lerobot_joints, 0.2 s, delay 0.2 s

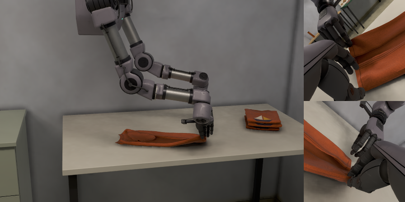R joints 15 -3 67 51 -76 -97, 470 -82 64, 13 27 -96, 7 96 28, 0, tips 15 41 125, 21 54 126, 5 53 127, -11 47 122, -28 48 109. L joints 19 -7 61 41 -76 -95, 474 61 54, 7 -18 -98, -5 98 -18, 39, tips 14 -20 124, 23 -74 126, 5 -73 126, -13 -72 122, -33 -72 109. Torso joints 648. Base. Camera 343 -1796 730, -6 96 -28, 100 7 1
{"right_j1.pos": 14.9, "right_j2.pos": -2.8, "right_j3.pos": 66.9, "right_j4.pos": 51.4, "right_j5.pos": -75.9, "right_j6.pos": -97.0, "right_grip.pos": 0, "right_thumb_x.pos": 14.8, "right_thumb_y.pos": 41.3, "right_thumb_z.pos": 124.8, "right_index_x.pos": 21.0, "right_index_y.pos": 54.0, "right_index_z.pos": 126.1, "right_middle_x.pos": 5.0, "right_middle_y.pos": 53.1, "right_middle_z.pos": 126.5, "right_ring_x.pos": -10.7, "right_ring_y.pos": 46.5, "right_ring_z.pos": 121.6, "right_little_x.pos": -28.2, "right_little_y.pos": 47.9, "right_little_z.pos": 109.3, "left_j1.pos": 18.6, "left_j2.pos": -7.3, "left_j3.pos": 61.2, "left_j4.pos": 41.5, "left_j5.pos": -75.9, "left_j6.pos": -95.4, "left_grip.pos": 40, "left_thumb_x.pos": 14.1, "left_thumb_y.pos": -19.8, "left_thumb_z.pos": 123.9, "left_index_x.pos": 22.9, "left_index_y.pos": -74.0, "left_index_z.pos": 126.0, "left_middle_x.pos": 5.0, "left_middle_y.pos": -72.8, "left_middle_z.pos": 125.6, "left_ring_x.pos": -13.0, "left_ring_y.pos": -72.3, "left_ring_z.pos": 121.8, "left_little_x.pos": -33.3, "left_little_y.pos": -72.0, "left_little_z.pos": 109.3, "t1.pos": 648.2, "forward.pos": 0.0, "left.pos": 0.0, "turn_left.pos": 0.0}

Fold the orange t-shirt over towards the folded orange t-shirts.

{"right_j1.pos": 15.0, "right_j2.pos": -2.8, "right_j3.pos": 66.9, "right_j4.pos": 51.4, "right_j5.pos": -75.9, "right_j6.pos": -97.0, "right_grip.pos": 0, "right_thumb_x.pos": 19.7, "right_thumb_y.pos": 74.1, "right_thumb_z.pos": 108.7, "right_index_x.pos": 19.9, "right_index_y.pos": 34.6, "right_index_z.pos": 117.2, "right_middle_x.pos": 5.0, "right_middle_y.pos": 41.7, "right_middle_z.pos": 120.8, "right_ring_x.pos": -11.2, "right_ring_y.pos": 47.2, "right_ring_z.pos": 121.6, "right_little_x.pos": -28.5, "right_little_y.pos": 48.7, "right_little_z.pos": 109.3, "left_j1.pos": 21.4, "left_j2.pos": -9.1, "left_j3.pos": 55.3, "left_j4.pos": 35.6, "left_j5.pos": -73.4, "left_j6.pos": -93.5, "left_grip.pos": 39, "left_thumb_x.pos": 14.7, "left_thumb_y.pos": -20.5, "left_thumb_z.pos": 124.2, "left_index_x.pos": 22.9, "left_index_y.pos": -73.0, "left_index_z.pos": 126.0, "left_middle_x.pos": 5.0, "left_middle_y.pos": -72.5, "left_middle_z.pos": 125.6, "left_ring_x.pos": -13.3, "left_ring_y.pos": -73.6, "left_ring_z.pos": 121.9, "left_little_x.pos": -33.7, "left_little_y.pos": -74.0, "left_little_z.pos": 109.6, "t1.pos": 648.2, "forward.pos": 0.0, "left.pos": 0.0, "turn_left.pos": 0.0}
